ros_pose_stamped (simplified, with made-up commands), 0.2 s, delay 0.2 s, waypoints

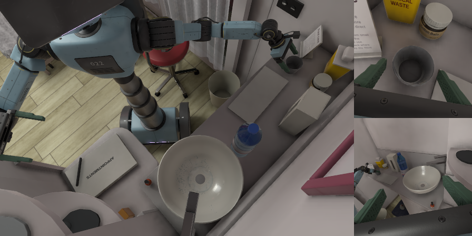R 406 -112 549, 12 94 -30, 99 -13 1, 110. L -43 806 114, 35 61 -71, 87 -50 0, 98. Camera 574 364 1134, -33 -11 -94, 2 99 -12
right_pose: {position: {x: 0.4063, y: -0.1117, z: 0.5494}, orientation: {x: -0.605, y: -0.535, z: -0.445, w: 0.387}}
right_gripper: {position: 0.1100}
left_pose: {position: {x: -0.0426, y: 0.8058, z: 0.1136}, orientation: {x: -0.802, y: -0.461, z: -0.329, w: 0.191}}
left_gripper: {position: 0.0981}

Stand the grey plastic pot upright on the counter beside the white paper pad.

right_pose: {position: {x: 0.4064, y: -0.1116, z: 0.5494}, orientation: {x: -0.605, y: -0.535, z: -0.445, w: 0.387}}
left_pose: {position: {x: -0.0646, y: 0.7660, z: 0.1657}, orientation: {x: -0.803, y: -0.460, z: -0.328, w: 0.191}}
